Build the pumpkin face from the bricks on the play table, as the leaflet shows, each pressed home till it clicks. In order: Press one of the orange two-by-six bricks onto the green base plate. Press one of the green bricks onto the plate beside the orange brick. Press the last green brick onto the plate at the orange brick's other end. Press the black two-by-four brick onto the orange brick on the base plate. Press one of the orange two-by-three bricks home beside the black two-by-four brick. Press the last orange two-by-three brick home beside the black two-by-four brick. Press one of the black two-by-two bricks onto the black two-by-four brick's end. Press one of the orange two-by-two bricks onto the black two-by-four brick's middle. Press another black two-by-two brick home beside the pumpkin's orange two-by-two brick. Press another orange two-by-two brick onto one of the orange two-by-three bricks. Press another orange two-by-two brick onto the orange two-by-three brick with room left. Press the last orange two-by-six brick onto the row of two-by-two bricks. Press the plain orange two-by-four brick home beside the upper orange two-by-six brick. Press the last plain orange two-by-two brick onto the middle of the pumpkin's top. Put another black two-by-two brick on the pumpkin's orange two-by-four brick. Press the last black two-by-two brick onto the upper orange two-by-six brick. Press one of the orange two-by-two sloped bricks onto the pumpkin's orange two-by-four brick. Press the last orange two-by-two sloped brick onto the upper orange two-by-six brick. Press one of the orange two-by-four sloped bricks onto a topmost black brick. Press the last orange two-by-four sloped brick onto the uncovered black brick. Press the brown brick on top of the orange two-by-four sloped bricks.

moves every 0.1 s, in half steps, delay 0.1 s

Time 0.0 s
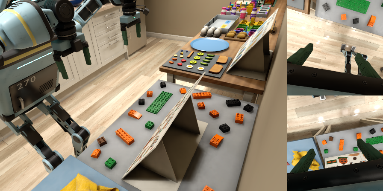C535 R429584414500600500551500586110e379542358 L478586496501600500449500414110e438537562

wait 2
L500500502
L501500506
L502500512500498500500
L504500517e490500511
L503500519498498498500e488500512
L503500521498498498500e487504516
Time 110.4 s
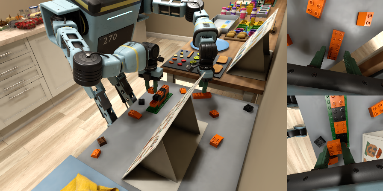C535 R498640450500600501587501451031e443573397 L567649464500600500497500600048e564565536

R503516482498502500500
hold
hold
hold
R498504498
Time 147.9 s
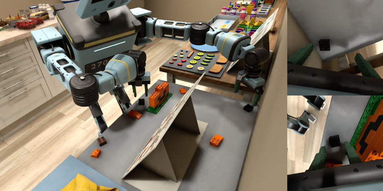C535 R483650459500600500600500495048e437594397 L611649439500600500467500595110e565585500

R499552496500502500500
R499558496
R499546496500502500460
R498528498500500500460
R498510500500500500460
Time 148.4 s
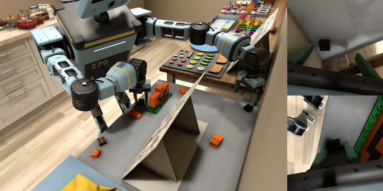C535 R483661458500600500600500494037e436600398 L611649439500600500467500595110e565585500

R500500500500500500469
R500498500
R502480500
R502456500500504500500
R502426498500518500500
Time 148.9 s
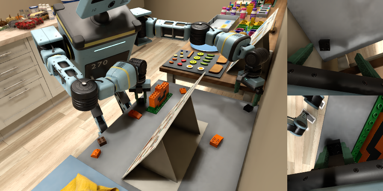C535 R483659458500600500600500494031e436600398 L611649439500600500467500595110e565585500

R511402496500534500500
R534398487500548500500
R560410481500554500500
R575436475502548500500
R577462475500536500500
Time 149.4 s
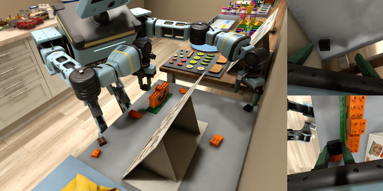C535 R492635454500600500590500457031e439588398 L611649439500600500467500595110e565585500

R556490480500520500500
R534504489500508500500
R515508494
R504504499498500498500
hold
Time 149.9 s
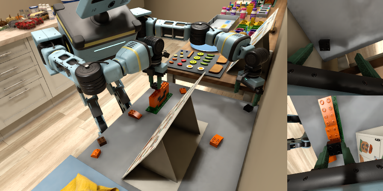C535 R503633451500600500584500446031e444586403 L611649439500600500467500595110e565585500

hold
R501504496
R501510494
R501518496
R500520498
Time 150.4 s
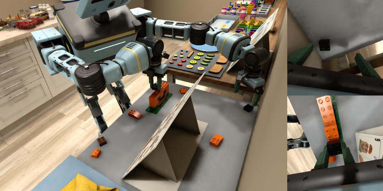C535 R503634450500600500584500446031e444586402 L611649439500600500467500595110e565585500

R500520500
R502516502
R501510504
R502506502
R500506500
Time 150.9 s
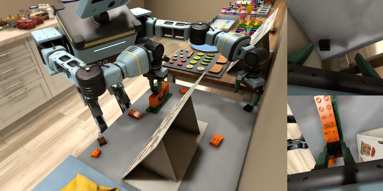C535 R503638451500600500584500446031e444588403 L611649439500600500467500595110e565585500

R500508500
R500512500
R500516500
R500520500
R500524500
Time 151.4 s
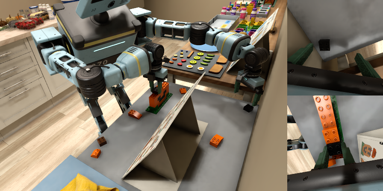C535 R503640451500600500584500446031e444589403 L611648439500600500467500595110e565585500

hold
R500522500
R500516500
R500508500
R500506500
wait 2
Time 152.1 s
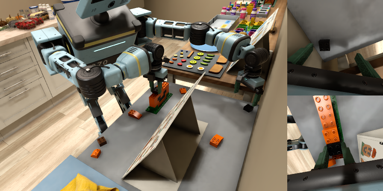C535 R503640451501600500584499446031e444589403 L611649439500600500467500595110e565585500

R500512500
R500518500 L500500500
R500524500
R500528500
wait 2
R500508500
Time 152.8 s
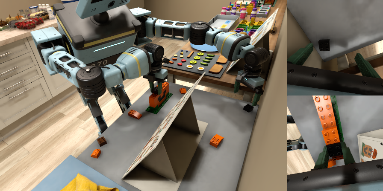C535 R503641451500600500584500446031e444590403 L611648439500600500467500595110e565585500

R498500500
R498496500
hold
hold
hold
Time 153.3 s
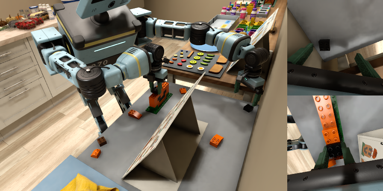C535 R503640451500600500584500446031e443590402 L611649439500600500467500595110e565585501

R502492500
R502486500
R500490500
hold
hold
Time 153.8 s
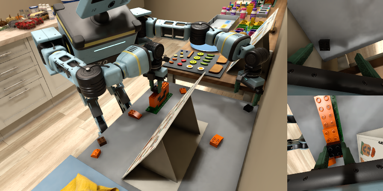C535 R503639451500600500584500446031e444589403 L611648439500600500467500595110e565585501

R500490500
R500478500
R500476500
R500480500
hold
R500496500
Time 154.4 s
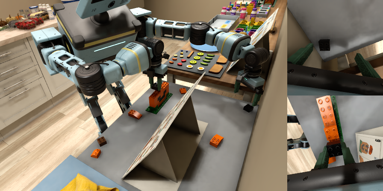C535 R503634451500600500584500446031e444586402 L611649439500600500467500595110e565585501

hold
hold
R500508500500502500500
R498514498
R498520498
R500522500
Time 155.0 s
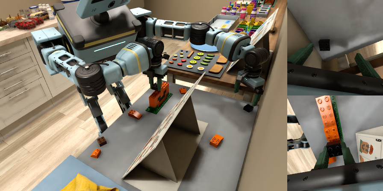C535 R503636450500600500584500445031e443587402 L611649439500600500467500595110e565585500

R502520502
R502516502
R502510502
R500506500
R500506500
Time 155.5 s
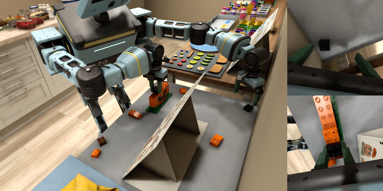C535 R503640451500600500584500445031e444589403 L611649439500600500467500595110e565585501

R500508500
R500512500
R500518500
R500522500
R500528500
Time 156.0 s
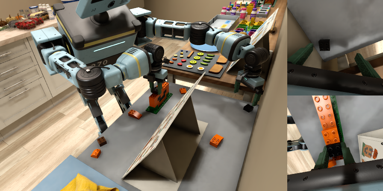C535 R503642451501600500584500445031e443590403 L611648439500600500467500595110e565585500

R500524500500500502500
R500522500
R500512500
R500502500
R500498500
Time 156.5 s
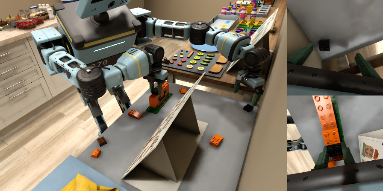C535 R503642451500600500584500445031e444590403 L611649439500600500467500595110e565585500

hold
hold
hold
R500500500500500500517 L498524498
L497548495500502500500
L497556495
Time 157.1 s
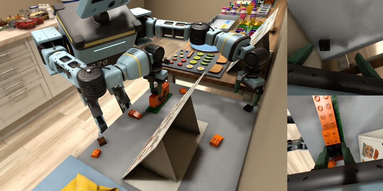C535 R503642451500600500584500445032e444590403 L611650439500600500467500595110e565586500

L498544498500500500460
L498526500500500500460
L500508498500500500460
L500500498500500500460
L500500500500500500460
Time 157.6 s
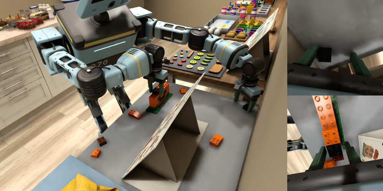C535 R503642451500600500584500445048e444590403 L611660438500600500468500595076e563592497

L500500502500500500460
L502500500500500500460
L500500500500500500467
R500496500 L498496500
R498476498 L493478503e511478518
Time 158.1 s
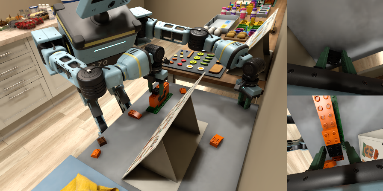C535 R503642451500600500583500445048e444590403 L611660438500600500468500595032e563591498

R491460491500502500500 L483462505500498500500
R474466472500508500500 L460460512500494500500
R459482453500514500500 L439468515500490500500
R450494444500520500500 L428474519500488500500
R444502433500528500500 L413474523500486502500
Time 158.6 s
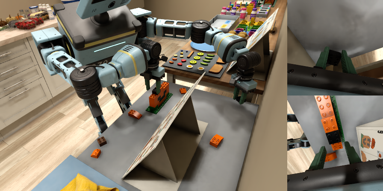C535 R497635444500600500579500439048e435587395 L601651441501600500463500593032e569583512

R433510421500536500500 L399472527500482502500e515478563
R423516411500544500503 L386470531502476502500e510474554
R416518404502552500500 L375470534502472502500e507480550
R412518400500558500503 L374468533502470502500e504484539
R410520399500560502500 L371468535502468502500e502484527
